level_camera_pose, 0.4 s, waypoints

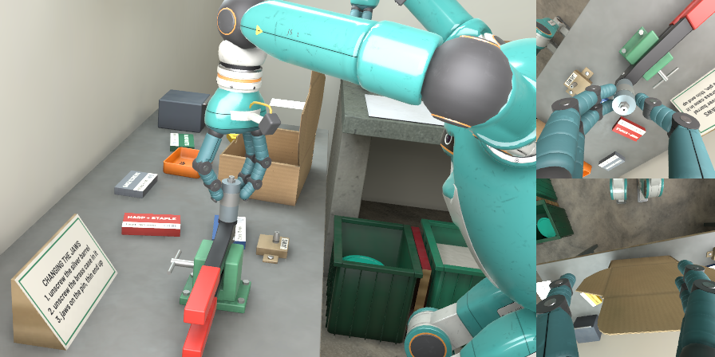R 199 201 1286, 0 100 0, -23 0 -97, 126, tips 0 -75 146, 12 74 147, -12 74 147. L -21 339 840, -1 100 0, -80 0 -60, 22, tips 0 20 145, 12 -20 147, -12 -19 147. Base. Camera 480, 4 35 93, 99 -10 0
R550550572500600500477500403126t500500500i500500500m500500500 L495585460499600500420500440022t500500500i500500500m500500500 B500500500

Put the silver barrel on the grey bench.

L495585460499600500430500429005t500489496i500508497m500509497
